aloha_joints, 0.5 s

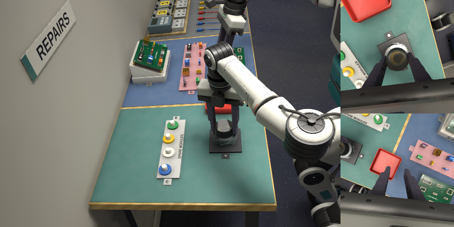R joints 88 42 -64 112 -97 105 57, 475 -170 163, 29 4 -96, 16 -99 0, 38. L joints 87 18 -80 84 -93 99 133, 494 60 63, 0 0 -100, -93 37 0, 56. Torso joints 313. Camera 543 769 773, 11 -74 -66, -99 -1 -16
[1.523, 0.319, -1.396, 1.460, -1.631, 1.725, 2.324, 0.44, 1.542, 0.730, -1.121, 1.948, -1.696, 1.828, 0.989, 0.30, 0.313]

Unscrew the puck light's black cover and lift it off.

[1.516, 0.318, -1.385, 1.459, -1.639, 1.731, 2.880, 0.36, 1.542, 0.731, -1.121, 1.949, -1.696, 1.827, 0.990, 0.30, 0.313]
